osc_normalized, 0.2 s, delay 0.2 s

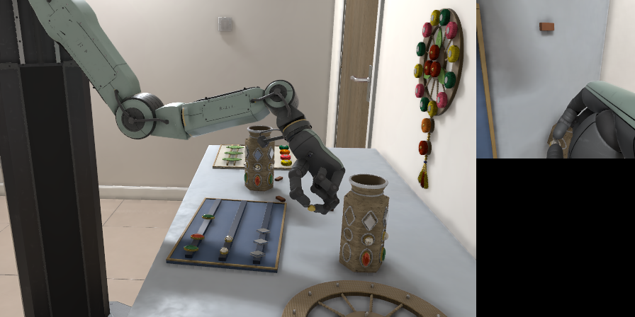R 621 387 70, 55 -58 -60, 39 81 -42, 2, tips 22 40 129, 24 69 131, 8 54 75, -14 52 67. Camera 1261 -188 431, -82 50 -29, 52 85 1

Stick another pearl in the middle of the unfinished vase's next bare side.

[0.127, 0.125, 0.021, -0.140, -0.144, 0.054, 1.00, 0.000, 0.000, 0.000, 0.000, 0.000, 0.000, 0.000, 0.000, 0.000, 0.000, 0.000, 0.000]
